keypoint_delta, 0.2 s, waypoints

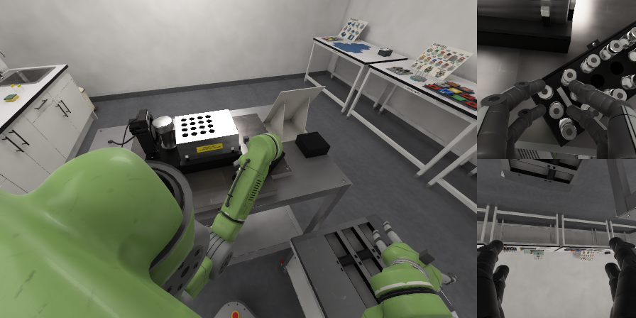R 439 506 154, 69 58 44, -53 0 85, 126, tips 18 -74 147, 18 74 147, -18 74 147, -18 -74 147. L 31 565 493, -17 87 47, 94 0 33, 28, tips 18 22 147, 18 -22 147, -18 -22 147, -18 22 147. Base. Head 42 46. Camera 1684, 0 72 69, 100 0 0

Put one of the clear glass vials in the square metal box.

R498500500502497500501501500t500500500i500500500m500500500r500500500 L499504500505499501497499498i500500500m500500500r500500500 B500500500 E498500
